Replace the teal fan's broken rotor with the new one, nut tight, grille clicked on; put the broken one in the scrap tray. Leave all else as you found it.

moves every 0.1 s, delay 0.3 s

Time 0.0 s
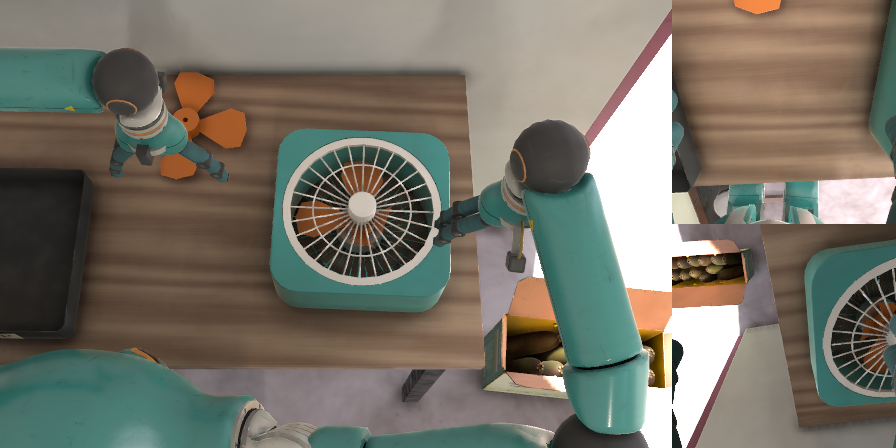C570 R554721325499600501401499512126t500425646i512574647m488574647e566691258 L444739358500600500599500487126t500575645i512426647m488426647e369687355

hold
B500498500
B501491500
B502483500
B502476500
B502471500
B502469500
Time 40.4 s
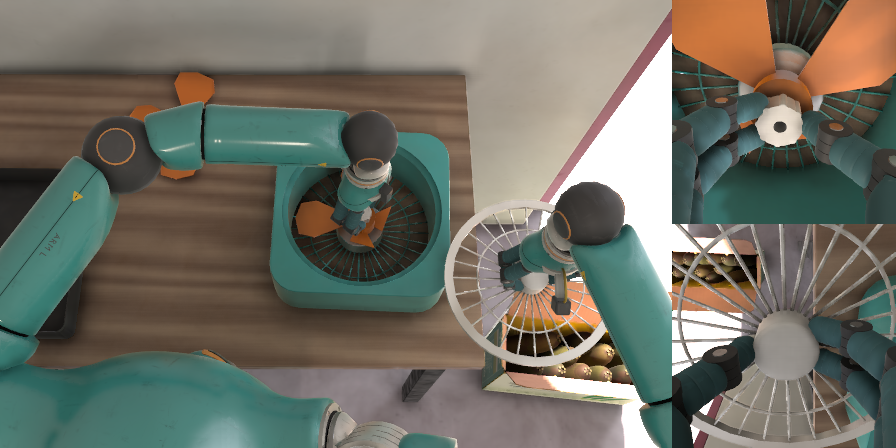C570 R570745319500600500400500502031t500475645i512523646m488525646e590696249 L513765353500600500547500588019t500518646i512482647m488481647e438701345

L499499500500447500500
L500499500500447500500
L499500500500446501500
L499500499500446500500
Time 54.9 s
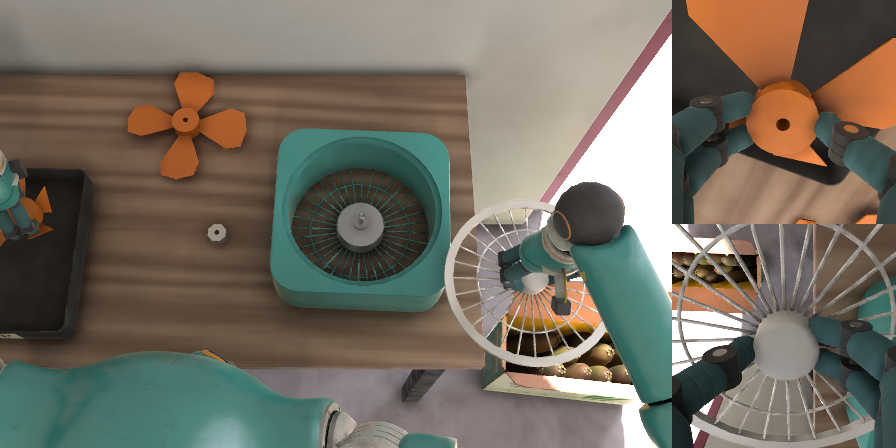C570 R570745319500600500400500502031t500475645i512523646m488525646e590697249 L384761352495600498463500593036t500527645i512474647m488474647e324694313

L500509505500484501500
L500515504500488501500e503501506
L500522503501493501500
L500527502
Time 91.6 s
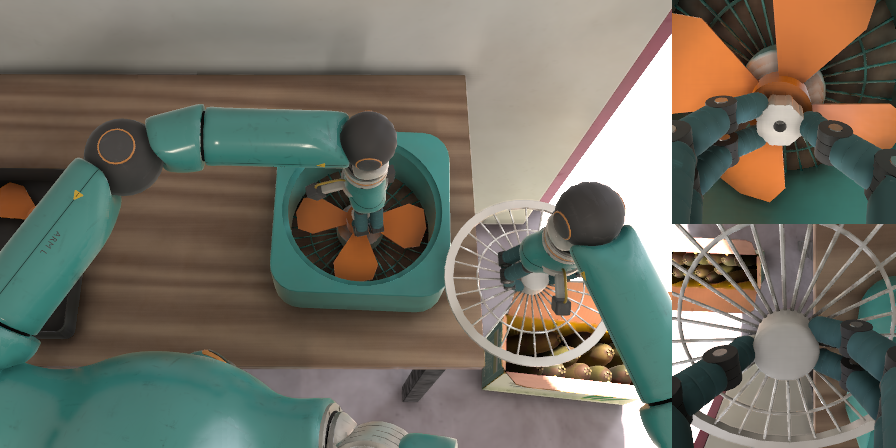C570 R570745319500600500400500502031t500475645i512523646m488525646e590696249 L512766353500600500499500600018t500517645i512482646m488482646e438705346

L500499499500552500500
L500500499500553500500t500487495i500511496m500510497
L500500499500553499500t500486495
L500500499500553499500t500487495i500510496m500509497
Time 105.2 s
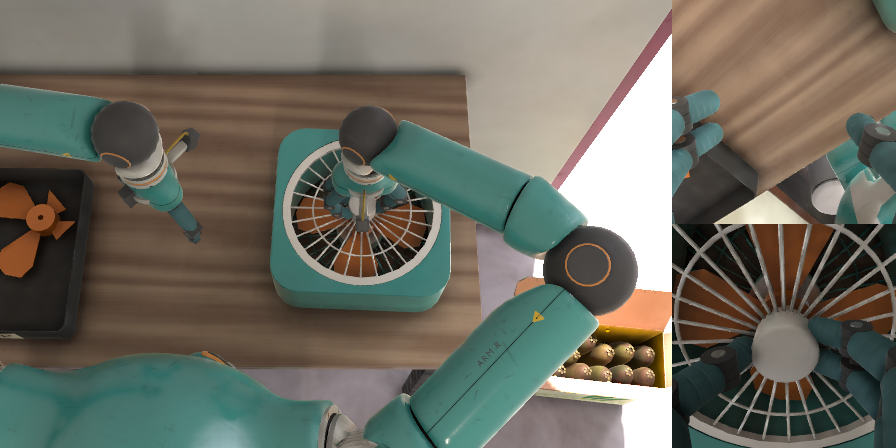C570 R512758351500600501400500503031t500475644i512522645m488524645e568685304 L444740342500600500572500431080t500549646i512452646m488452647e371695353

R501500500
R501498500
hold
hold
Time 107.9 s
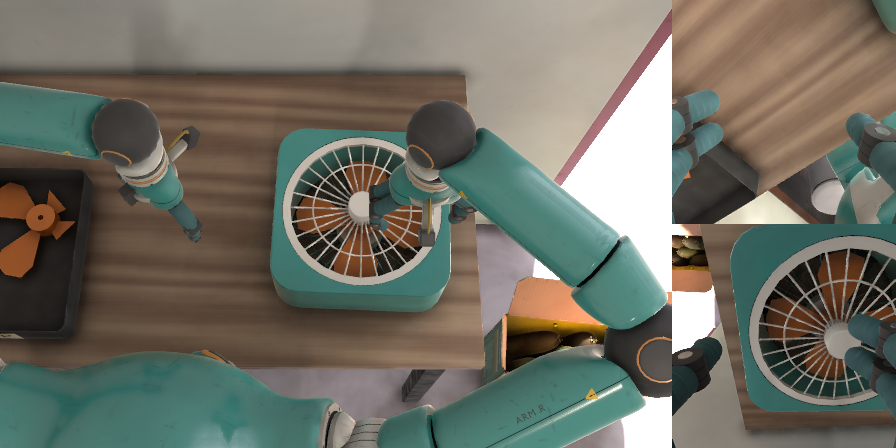C570 R530730336500600500400500502079t500451645i512548646m488548646e580681282 L444740343500600500572500431080t500549646i512452646m488452647e371695353

hold
hold
hold
hold
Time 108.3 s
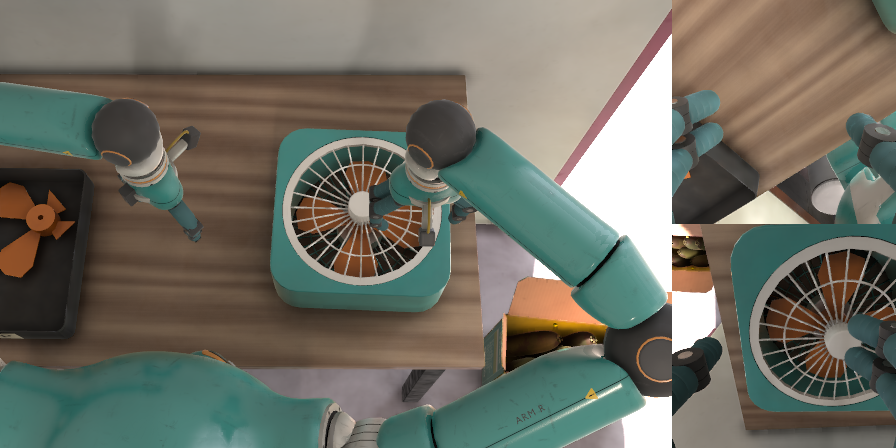C570 R530730336500600500400500502079t500451645i512548646m488548646e580681283 L444740343500600500572500431080t500549646i512452646m488452647e371695353

hold
hold
hold
hold
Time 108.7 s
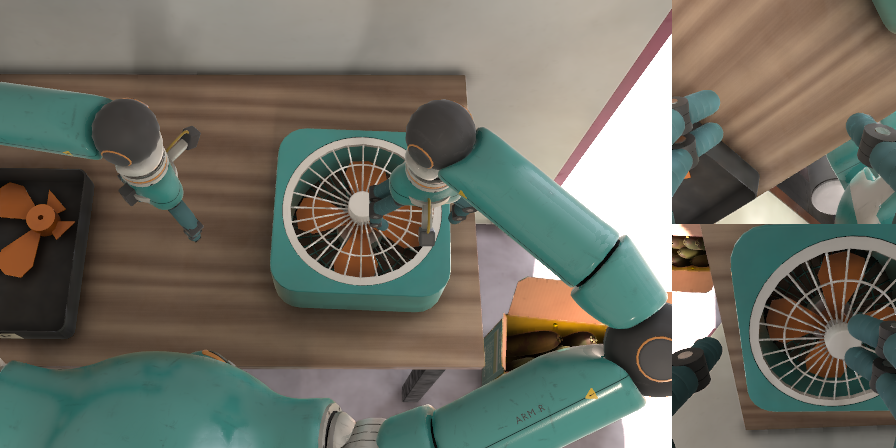C570 R530730336500600500400500502079t500451645i512548646m488548646e580681283 L444740343500600500572500431080t500549646i512452646m488452647e371695353

done
